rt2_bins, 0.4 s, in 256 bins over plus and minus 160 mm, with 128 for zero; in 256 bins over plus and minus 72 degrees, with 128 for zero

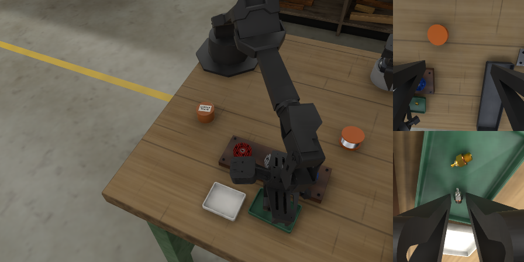R 520 -174 869, 9 -26 -96, 94 35 -1, 15. L 285 11 1069, -7 -3 -100, 1 100 -3, 66. Camera 853 -95 1557, -52 -36 -78, -46 88 -10

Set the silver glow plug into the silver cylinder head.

0 129 128 127 128 128 128 222 128 128 128 128 128 128 0
